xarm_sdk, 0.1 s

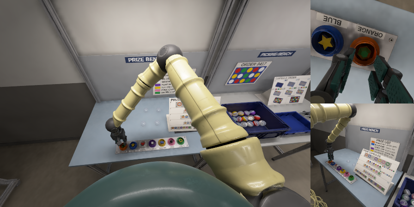R 510 177 61, -1 -1 -100, 8 100 -1, 36. Base. Camera 131 -13 826, 69 -12 -72, -17 -99 0
arm.set_servo_cartesian([509.7, 177.0, 61.2, -179.6, -0.4, 175.5])
arm.set_gripper_position(273)
base.move(0.0, 0.0, 0.0)

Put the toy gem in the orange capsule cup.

arm.set_servo_cartesian([533.7, 162.2, 90.6, -179.5, -0.2, 175.4])
arm.set_gripper_position(489)
base.move(0.1, 0.1, 0.0)
